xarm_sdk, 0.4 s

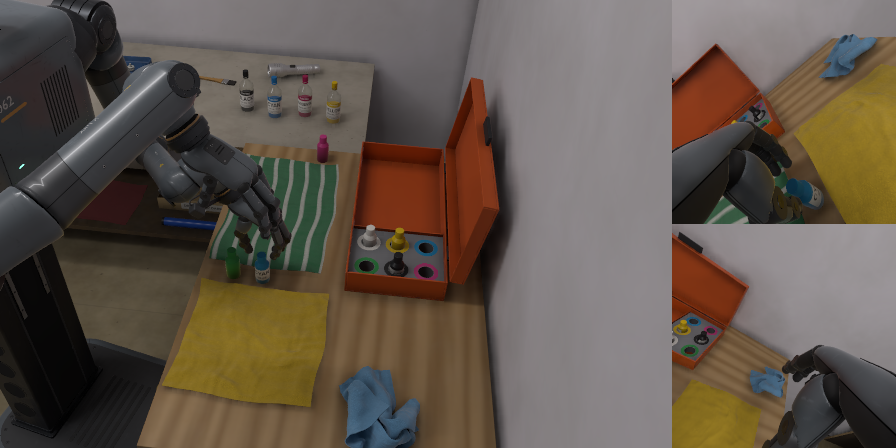R 503 -46 358, 0 0 -100, 100 0 0, 96, tips 17 -13 122, 29 106 124, 6 107 125, -18 107 121. L 457 130 92, -1 1 -100, -98 -20 1, 36, tips 17 -21 124, 26 -73 125, 6 -73 125, -13 -40 67. Base. Camera 861 -730 1027, -21 71 -67, 95 31 4
right.set_servo_cartesian([503.5, -45.6, 358.0, -180.0, 0.0, 90.0])
right.set_gripper_position(850)
right.move_thumb(16.8, -12.7, 121.9)
right.move_index(29.1, 105.9, 123.5)
right.move_middle(5.6, 107.0, 124.6)
right.move_ring(-18.0, 106.8, 121.1)
left.set_servo_cartesian([457.2, 130.5, 92.1, 179.6, 0.5, -78.3])
left.set_gripper_position(317)
left.move_thumb(16.5, -20.6, 123.7)
left.move_index(25.9, -72.8, 124.7)
left.move_middle(5.6, -72.9, 124.7)
left.move_ring(-13.1, -40.1, 66.5)
base.move(0.0, 0.0, 0.0)

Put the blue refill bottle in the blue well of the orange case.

right.set_servo_cartesian([503.3, -45.8, 358.1, -180.0, 0.0, 90.0])
left.set_servo_cartesian([456.5, 130.5, 74.9, 179.5, 0.5, -78.3])
left.set_gripper_position(318)
left.move_thumb(16.4, -20.7, 123.7)
left.move_index(25.8, -72.9, 124.7)
left.move_middle(5.6, -73.0, 124.7)
left.move_ring(-13.1, -40.1, 66.7)
